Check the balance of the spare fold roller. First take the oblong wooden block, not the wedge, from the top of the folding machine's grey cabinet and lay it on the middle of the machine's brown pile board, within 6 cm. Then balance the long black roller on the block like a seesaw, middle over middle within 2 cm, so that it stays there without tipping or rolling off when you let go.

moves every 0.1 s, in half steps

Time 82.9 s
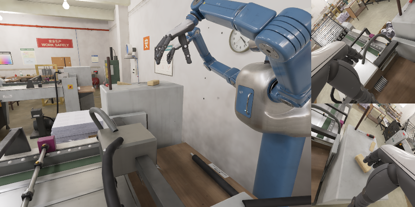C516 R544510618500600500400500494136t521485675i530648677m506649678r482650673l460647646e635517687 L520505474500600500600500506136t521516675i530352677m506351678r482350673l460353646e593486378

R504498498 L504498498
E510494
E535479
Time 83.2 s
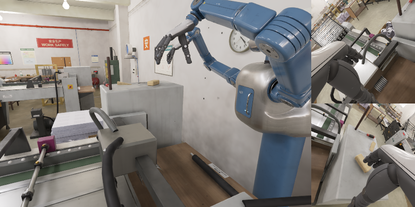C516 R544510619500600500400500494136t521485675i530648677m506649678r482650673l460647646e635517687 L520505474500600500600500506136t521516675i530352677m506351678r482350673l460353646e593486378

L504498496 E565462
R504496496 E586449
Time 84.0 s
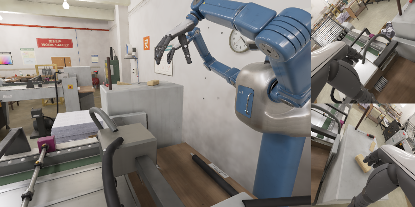C516 R544510618500600500400500494136t521485675i530648677m506649678r482650673l460647646e635517687 L520505474500600499600500506136t521516675i530352677m506351678r482350673l460353646e593486378

hold
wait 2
R503490497e496490499 L505490497e495494503
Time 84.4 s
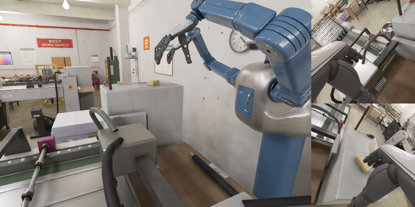C516 R544510618500600500400500494136t521485675i530648677m506649678r482650673l460647646e635517687 L520505474500600499600500506136t521516675i530352677m506351678r482350673l460353646e593486378

R503474497e496476499 L505476497e495480503
R505456497e496458499 L505458497e494462504
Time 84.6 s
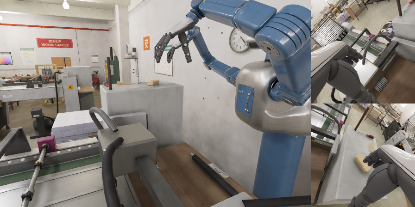C516 R543507618500600500400500494136t521485675i530648677m506649678r482650673l460647646e635515687 L520503474500600500600500506136t521516675i530352677m506351678r482350673l460353646e593484378

R506444496e494448498 L503446497e496454505
R506440496e493444496 L503440497e496452507
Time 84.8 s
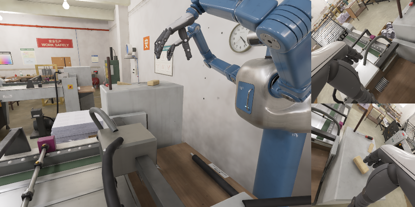C516 R544501618500600500400500494136t521485675i530648677m506649678r482650673l460647646e635510686 L520497474500600500600500506136t521516675i530352677m506351678r482350673l460353646e593479378

R503448497e492450497 L506448496e494456506
R503450497e494452498 L505452497e494456504
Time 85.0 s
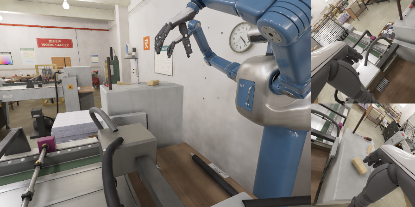C516 R544496619500600500400500494136t521485675i530648677m506649678r482650673l460647646e635505686 L521492474500600500600500506136t521516675i530352677m506351678r482350673l460353646e593474379

R503454497e496452499 L503454497e495456503
R503458497e498456499 L503460497e495458503
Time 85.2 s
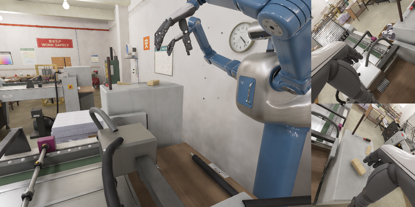C516 R544493618500600500400500494136t521485675i530648677m506649678r482650673l460647646e635500686 L520488474500600500600500506136t521516675i530352677m506351678r482350673l460353646e593470379

R503474497e499470502 L503476497e494472498
hold
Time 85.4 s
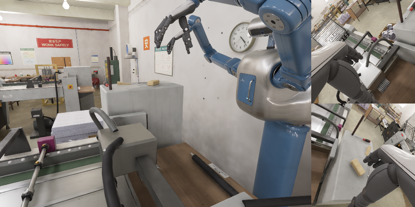C516 R544490618500600500400500494136t521485675i530648677m506649678r482650673l460647646e635497686 L520485474500600499600500506136t521516675i530352677m506351678r482350673l460353646e593466378

hold
hold
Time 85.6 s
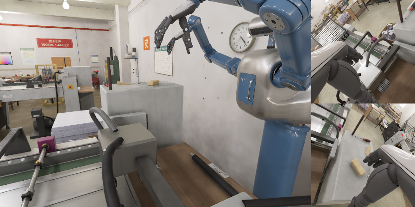C516 R544490618500600500400500494136t521485675i530648677m506649678r482650673l460647646e635497687 L520486474500600499600500506136t521516675i530352677m506351678r482350673l460353646e593466378

R503496497
hold
R503500497t500502501i500498501m500498500r500498500l500499501
